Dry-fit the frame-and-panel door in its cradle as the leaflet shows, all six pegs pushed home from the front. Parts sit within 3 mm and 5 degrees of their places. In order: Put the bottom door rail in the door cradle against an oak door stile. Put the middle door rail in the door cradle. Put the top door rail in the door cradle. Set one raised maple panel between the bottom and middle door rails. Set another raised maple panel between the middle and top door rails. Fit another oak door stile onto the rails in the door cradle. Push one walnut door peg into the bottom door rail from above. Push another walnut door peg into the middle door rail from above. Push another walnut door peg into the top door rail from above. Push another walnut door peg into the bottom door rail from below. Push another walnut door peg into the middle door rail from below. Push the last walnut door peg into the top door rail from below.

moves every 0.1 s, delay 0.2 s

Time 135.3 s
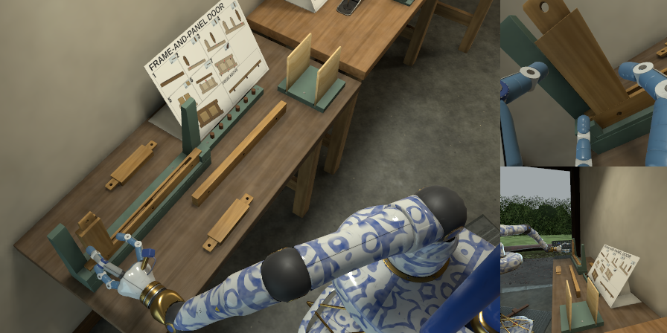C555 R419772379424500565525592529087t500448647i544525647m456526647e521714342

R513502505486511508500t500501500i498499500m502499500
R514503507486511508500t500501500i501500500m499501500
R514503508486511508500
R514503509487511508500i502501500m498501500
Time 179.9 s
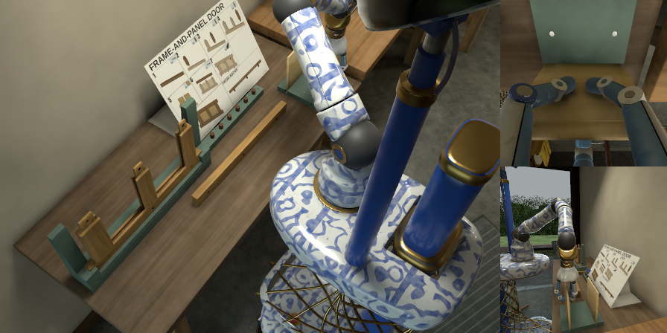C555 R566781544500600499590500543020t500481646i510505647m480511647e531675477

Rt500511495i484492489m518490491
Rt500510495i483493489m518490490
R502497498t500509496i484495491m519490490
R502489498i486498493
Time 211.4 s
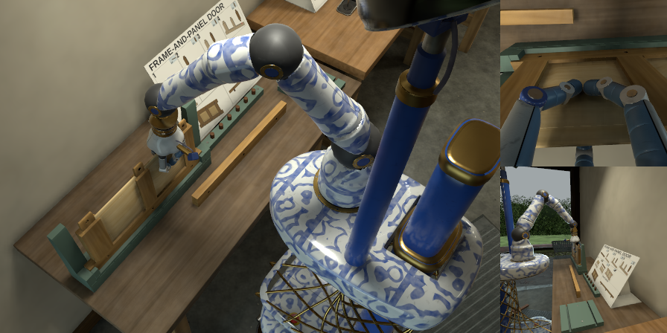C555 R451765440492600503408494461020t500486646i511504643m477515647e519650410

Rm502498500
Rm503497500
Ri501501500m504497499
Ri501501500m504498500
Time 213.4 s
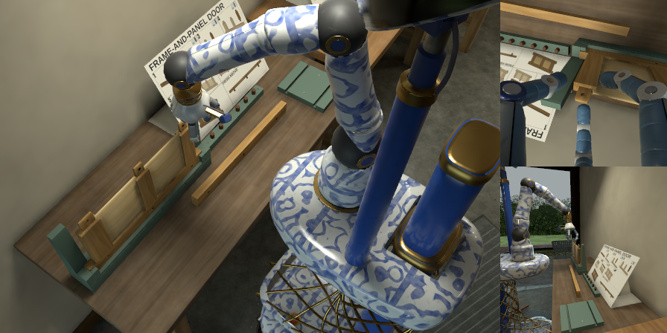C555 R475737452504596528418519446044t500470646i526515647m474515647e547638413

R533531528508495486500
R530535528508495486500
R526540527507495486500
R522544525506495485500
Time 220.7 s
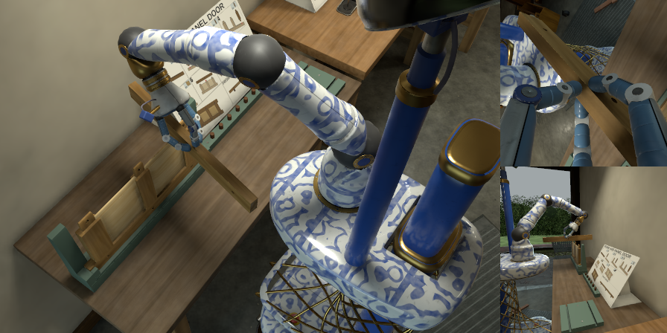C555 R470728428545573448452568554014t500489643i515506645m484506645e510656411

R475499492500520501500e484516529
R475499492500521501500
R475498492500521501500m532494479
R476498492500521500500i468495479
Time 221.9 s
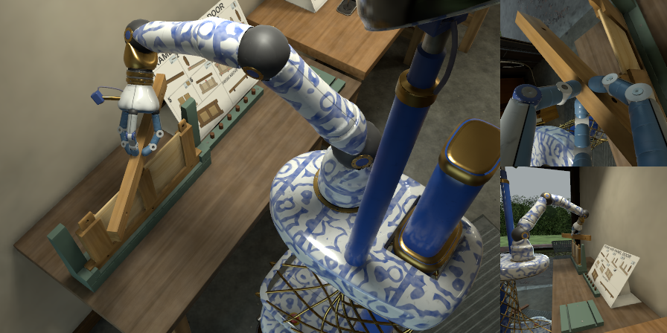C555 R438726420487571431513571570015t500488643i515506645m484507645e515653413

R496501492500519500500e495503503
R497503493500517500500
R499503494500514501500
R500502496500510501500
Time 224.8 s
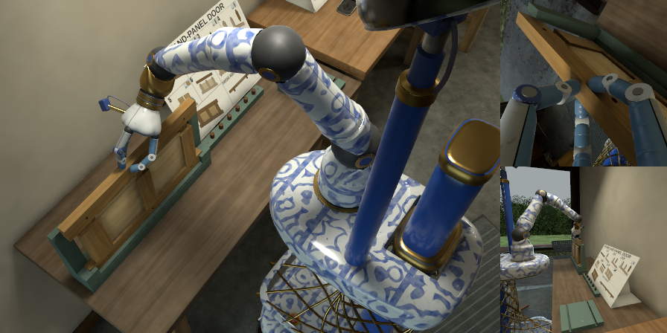C555 R432736418461572442541569559015t500488644i515506645m484507645e520650408

R501511498499501501500
R500509498
R500507498i470496482
R500507498
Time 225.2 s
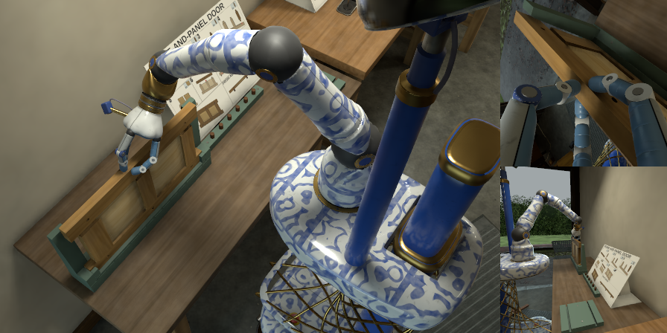C555 R433740419460571442540571558015t500488644i515506645m484507645e518651409

R500507497
R500506497
hold
R500503498
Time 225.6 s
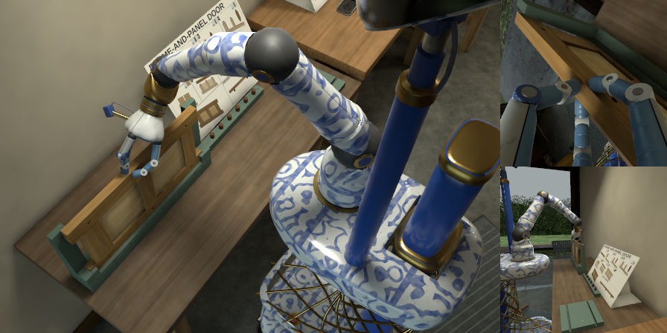C555 R433742419460571442540571558015t500487644i515506645m484507645e516652409

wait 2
R500503497i485495493m515495493
Ri499500500m501500500
Rt500499500i501501500m499501500
Rt500499500i501502500m499502500
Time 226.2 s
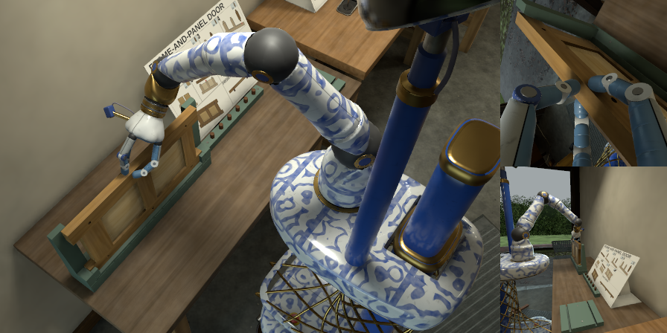C555 R433743419460571442540571558016t500487644i516505645m484506645e516652409

Rt500498500i501502500m499502500
Rt500497500i501503500m499503500
R499502496500500500500t500489501i505506500m494506500
Rt500487502i506506501m494506501
Rt500488502i504505501m496504501
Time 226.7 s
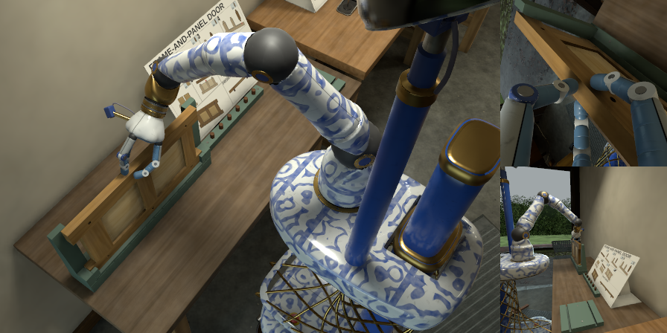C555 R433743419460571441540571558025t500482644i519508645m480509645e516652409

Rt500496501m499502501
Rt500500501
hold
Rt500501500
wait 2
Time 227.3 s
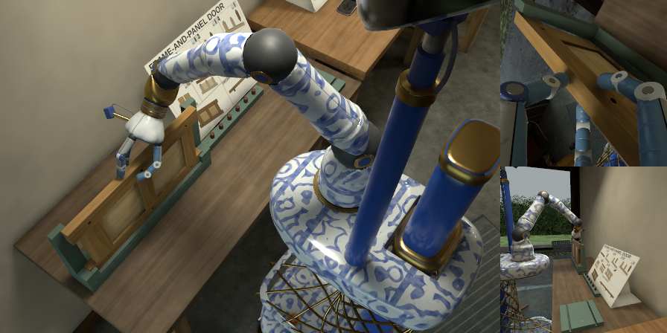C555 R433743419460571441540571558038t500473646i523513646m476513646e516652409

R500488497e486510509
R500476498t500502500i498499500m502499500
R502471498502502498500t500504500i496498500m504498500
R505473502504505496500t500504500m504498500
R513476516506507494500t500503499i496498499m504498499
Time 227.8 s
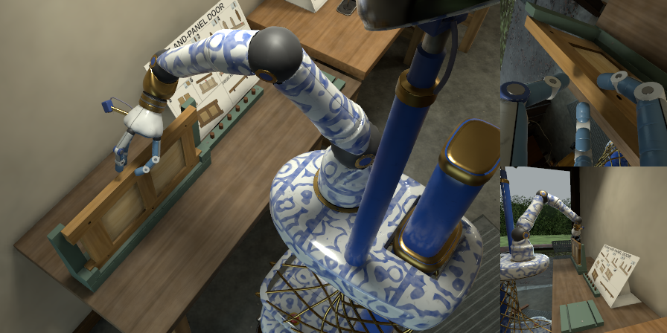C555 R433735419460571442541570558035t500475646i522512646m478512646e520649408

R521479530508508492500t500512495i485491493m516491493
R524483541508508492500t500503499i497498499m504498499
R524487545508507493500t500508497i490494495m510494495
R523492548507506493500t500494503i508504504m492505504e476513518
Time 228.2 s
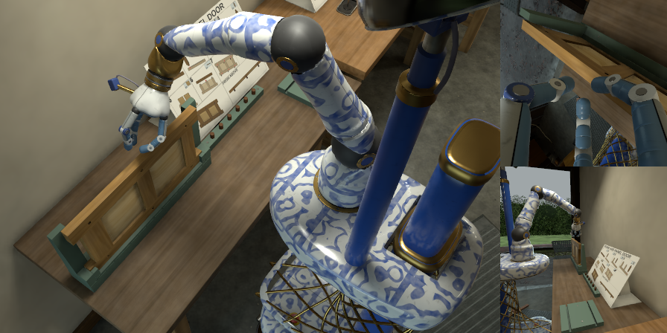C555 R440727432462580454554560559013t500484643i512507643m489506643e529644410

R522495549506506493500e469517519
R522498550505507493500t500494503i508505504m492505504e464519523
R522501550505507494500e462521527
R521506549505507494500e459524530
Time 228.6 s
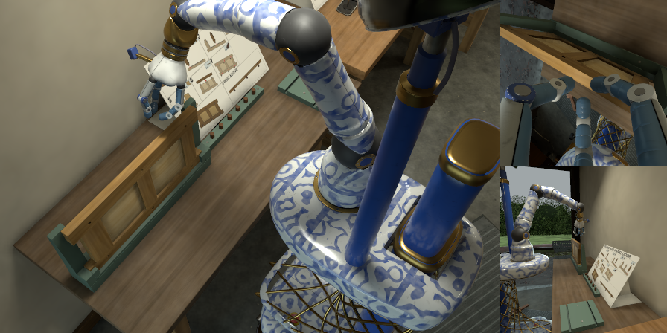C555 R450724454466586463565550558026t500478646i518510646m482510646e529644413

R521511548505508493500e457528533
R520516547505508493500e456531537
R521522545505508493500e457534539
R520529539505508493500
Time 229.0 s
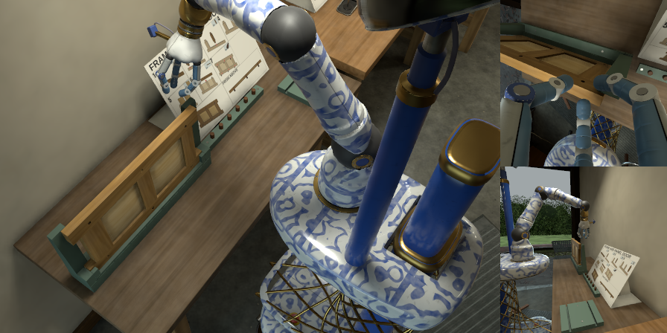C555 R458729476471591471575541553028t500478647i519511647m481511647e522648419

R519536534505508492500
R517544526505508492500
R516549518505507493500
R514552509506505493500e464541528
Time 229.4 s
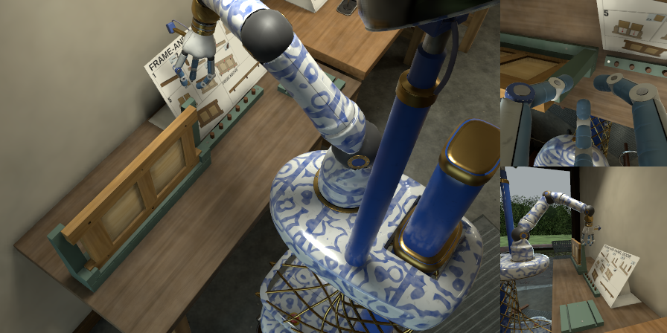C555 R467745492478595479584529546028t500478647i519511647m481511647e513656426

R512554502506504493500e464543523
R509556494507503493500
R507556491507502493500
R505552488508501493500
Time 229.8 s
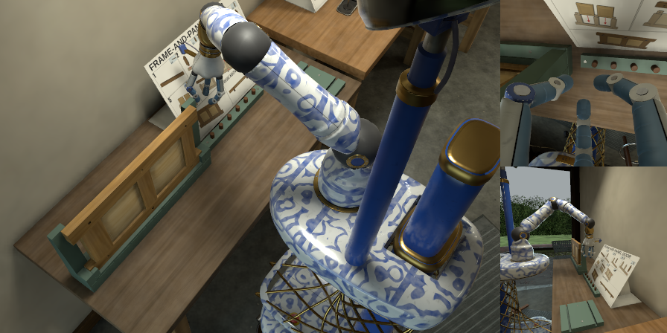C555 R472768495487598486589518542028t500478647i519511647m481511647e503665427

R503548488509500493500
R502537489508499494500e475541506
R501527492507499495500
R500514495505499497500
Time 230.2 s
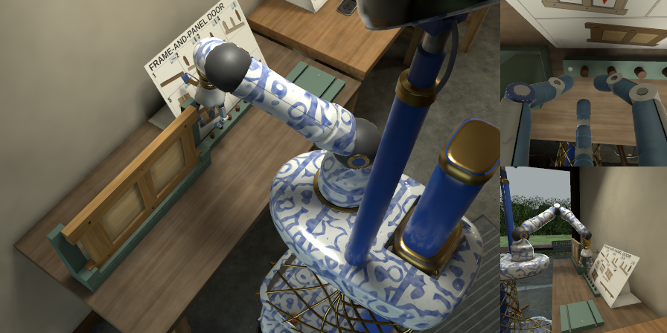C555 R475788492497600496590504543028t500478647i519511647m481511647e495675423

hold
hold
hold
hold
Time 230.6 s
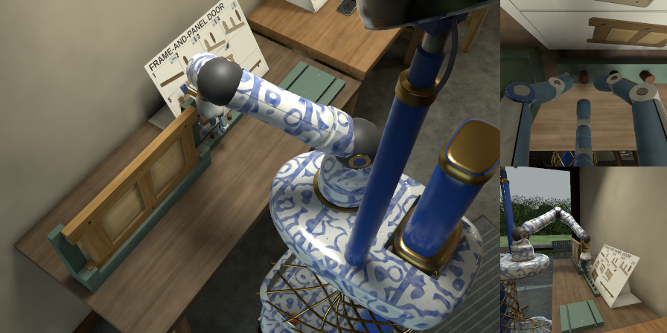C555 R475792491500600500590500544028t500478647i519511647m481511647e493678420

hold
R499500499
hold
R499500499
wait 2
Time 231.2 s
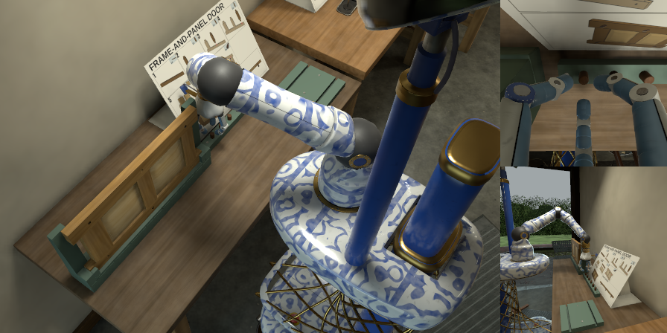C555 R474792492500600500590500544028t500478647i519511647m481511647e493678421

hold
R500507498
R500515498t500503500i498498500m503498500
R500518499t500505500i496497500m505497500
R500516499t500505500i496497500
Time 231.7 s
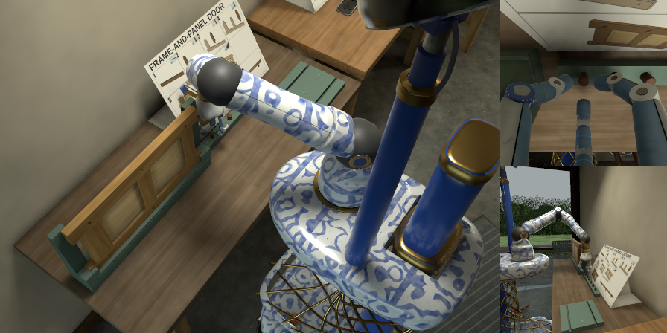C555 R475795491500600500590500544027t500478647i519511647m482511647e492680422

R500510498t500505500i495498500m505497500
Rt500505500i495498500m505497500
Rt500505500i495498500m505497500
Rt500505500i495497500m505497500
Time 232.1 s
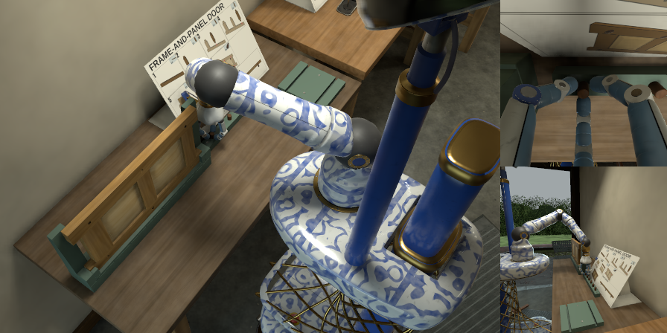C555 R475799492500600500590500544016t500484647i514508647m487508647e491682423

Rt500504498i495497497m506497497
Rt500511493i485491490m515491489
Rt500519488i476486482m524486481
Rt500520487i475485480m526485480
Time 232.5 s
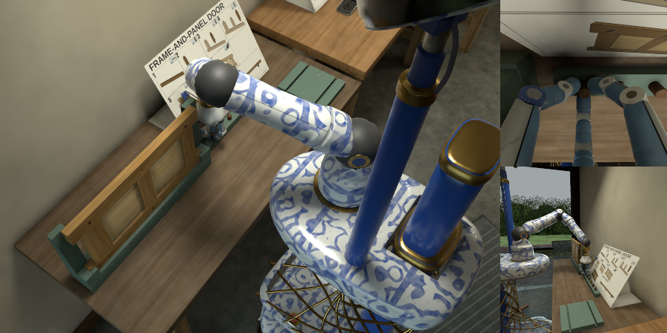C555 R475799492500600500590500544009t500487647i511507647m490506647e491682423

R500499498t500520488i475485481m525486481
R500491498
R500482498t500519489i476485482m525487482
R502479498501503501500
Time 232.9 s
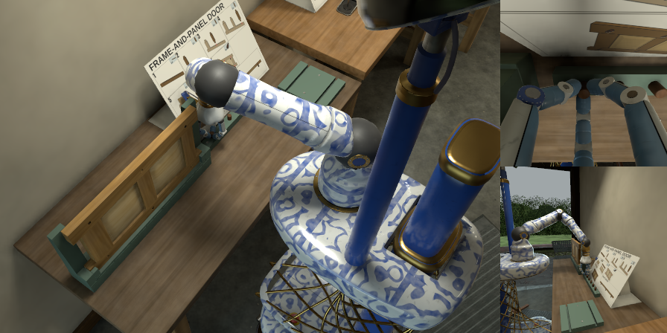C555 R475798492500600500590500544008t500488646i510507646m490505646e491681423

R505482498503507501500
R510484496506511501500
R516485494509513502500
R520486491512513502500e499502490
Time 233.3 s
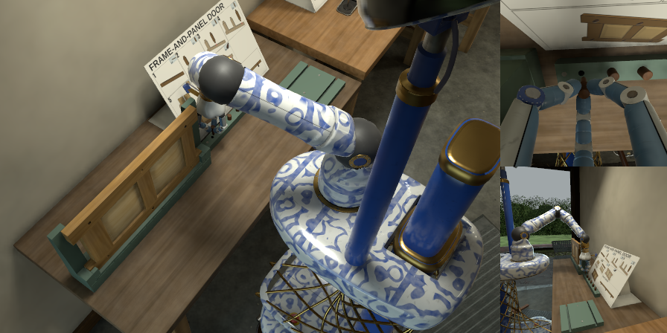C555 R477790491499600504594499535008t500488646i511507646m490505646e494675418

R521488488514513503500
R519489484516511503500
R517490481516510503500
R513491475517509504500
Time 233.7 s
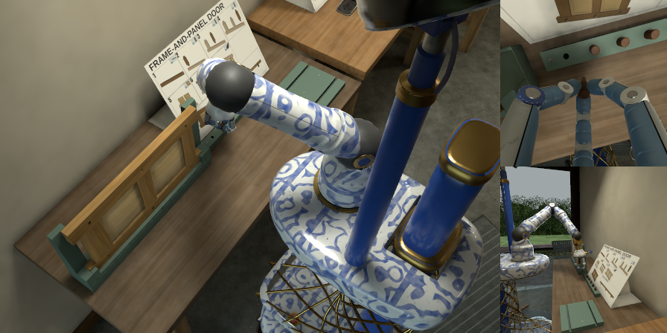C555 R486784488497597523598499517008t500488646i511507646m490505646e500669405

R509492470517507505500
R502492464518505506500e507502475
R496493459518504507500e506509467
R489492452517502508500
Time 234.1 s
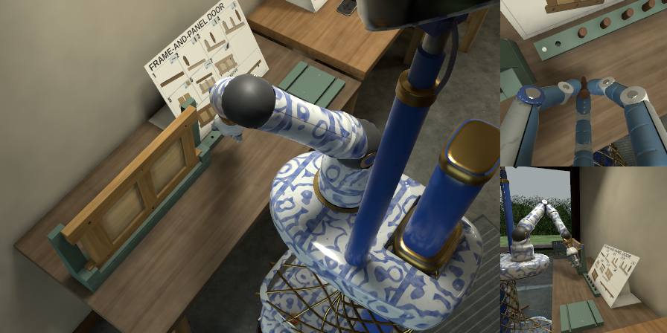C555 R490780478494588546600504507008t500488646i510507646m490505646e509663389

R482492448516500508500
R477492447515499508500
R473493448513498509500
R471493448512496508500
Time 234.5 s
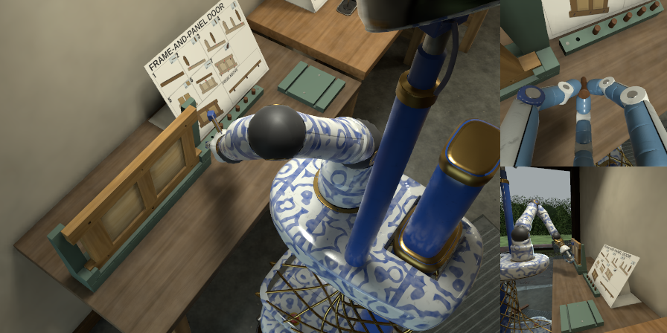C555 R484776459485574566599514507008t500488646i510507646m490505646e521662373

R469493449511495508500
R467493451509495508500e499516483
R466492452508494508500e498516484
R467491452508493508500
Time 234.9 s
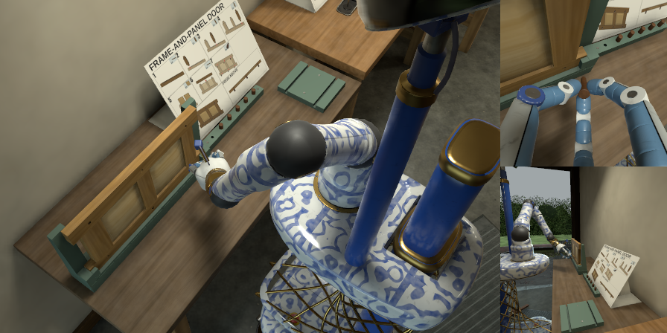C555 R472772440473560575596524516008t500488646i510507646m490505646e528665363

R467491454508493509500
R466491454507493509500
R466491454506492509500i476484482
R467490455506491509500e497515490
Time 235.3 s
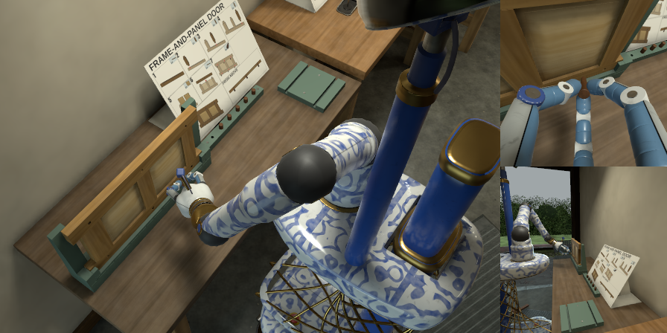C555 R459767421459548578591532528008t500488646i510507646m490505646e531670356

R467488455506491509500e498516490
R468487455506491509500e497515492
R468487455506490509500e497514493
R469486455506489510500e497514492
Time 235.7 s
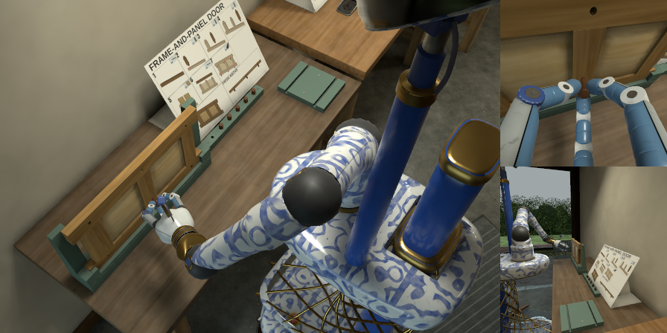C555 R447762405447538576583539539008t500488646i510507646m490505646e533676351

R470485456506489511500e494511496
R472484459506488512500e493508499
R474484465507487512500e492507500
R479487476508488512500e491507501
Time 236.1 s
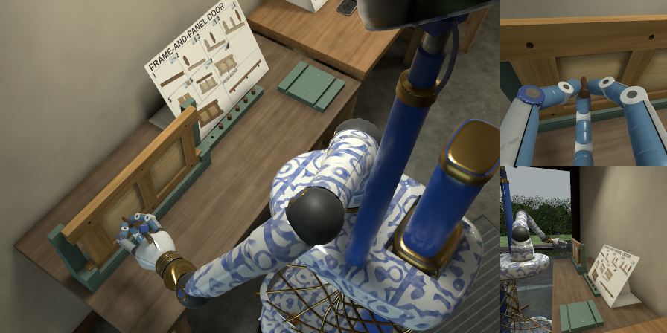C555 R433754385430521569569547555008t500488646i510507646m490505646e534684345

R483491487508489511500e491510500
R487496495506491509500e491509500
R491499499504494507500e490505502
R495501499503497504500e489501505
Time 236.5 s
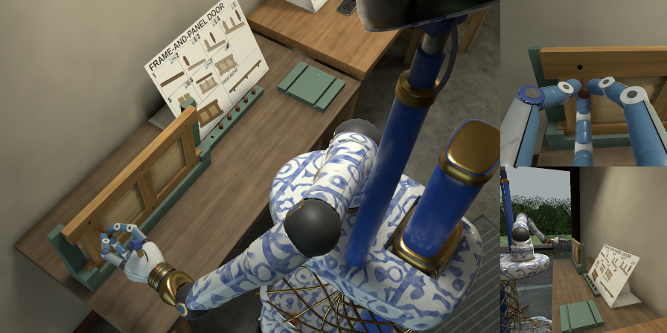C555 R425749379419504559553550569008t500488646i510507646m490505646e534690343

Ri477483481
R498501498500499501500
hold
R499501497
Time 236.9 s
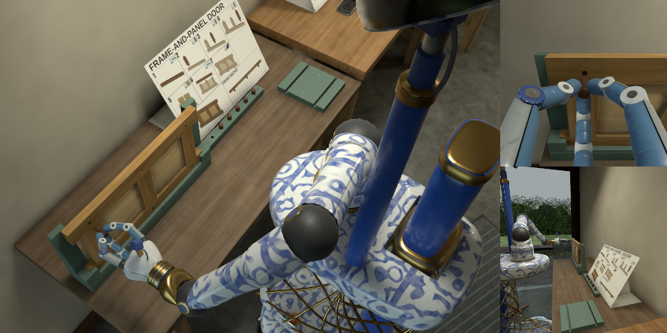C555 R424749379418500557549550572008t500488646i511506646m490505646e533691342

hold
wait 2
R499502496
hold
R498501496
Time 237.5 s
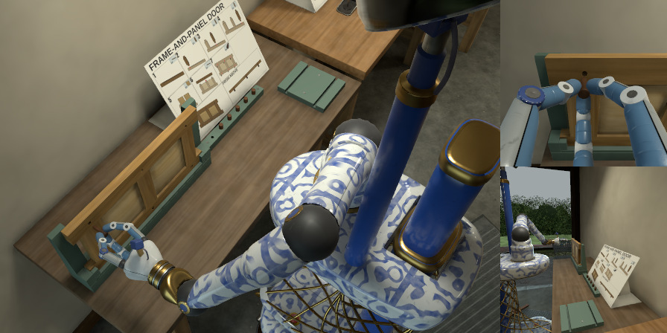C555 R424749379417500556549550571008t500488646i511506646m490505646e533691342

hold
hold
R496500500501501500500
R494500503
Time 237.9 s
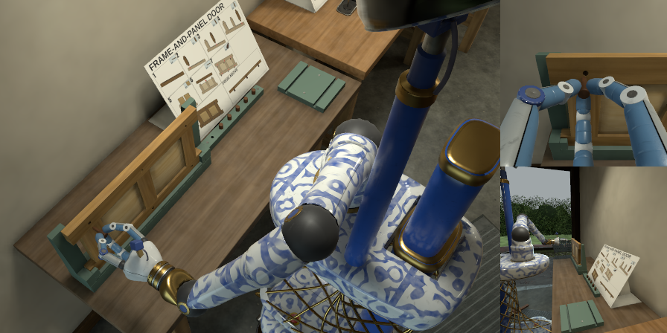C555 R424749379417500556549550571008t500488646i511506646m490505646e533691342

R492501504501501500500
R492501502
R492501502
R492501502
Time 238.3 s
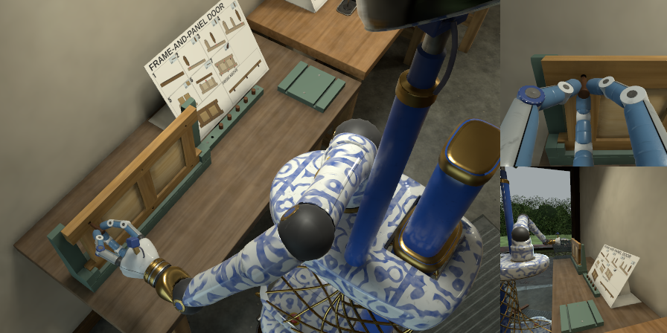C555 R422749381418500558550549571008t500488646i511506646m490505646e531692343

R491501503
R490501503
R491501502
R493500501
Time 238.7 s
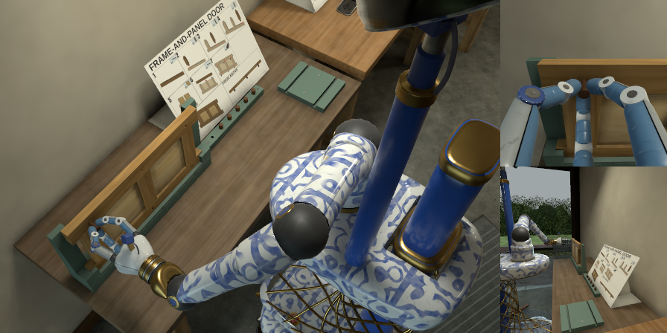C555 R418749383418500558550549571008t500488646i511506646m490505646e528693344

R496500500
hold
hold
hold
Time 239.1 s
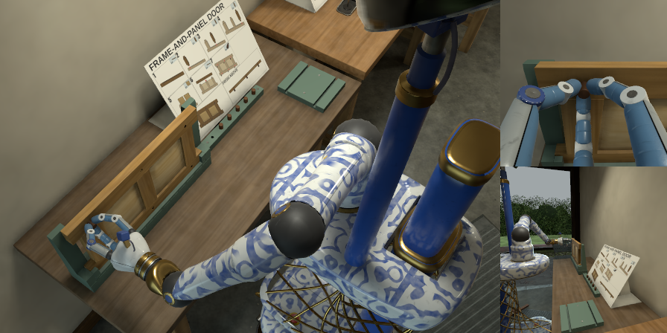C555 R417749385418500558550549571008t500488646i511506646m490505646e527693345

Rt500510495i487491492m513493492
Rt500499500i499500500m501500500
Ri501500500m499500500
Rt500499500i501500500m499501500
Rt500499499i502500499m499501499
Rt500498499i502501499m499501499
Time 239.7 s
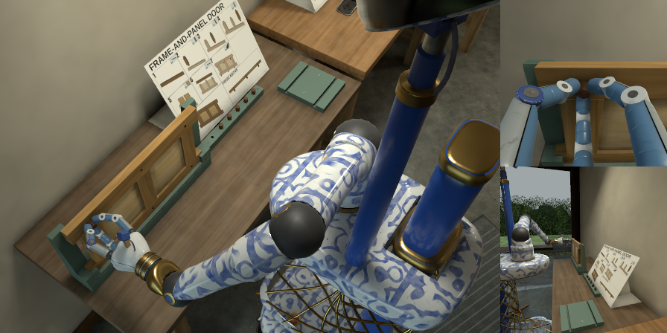C555 R417749384418500558550549571011t500486646i512507647m489506647e527693345

Rt500492500i507504500m493504500
Ri506503501m492505500
Rt500495501m494504501
Rm498502501
